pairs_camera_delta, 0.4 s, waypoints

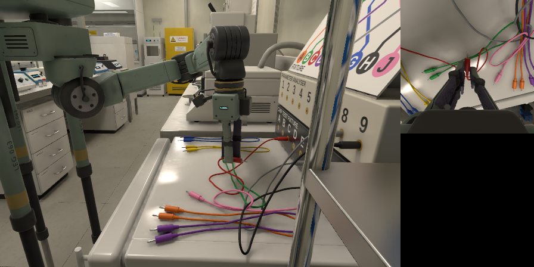R 70 49 572, 5 95 31, -37 31 -88, 10. Base. Camera 309, 0 -94 -33

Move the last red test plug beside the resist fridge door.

position x=-15 y=-1 z=+0 rotation rx=+0.2 ry=+24.8 rz=+8.6 grip=-10 | base forward=+0 left=+0 turn_left=+0.0
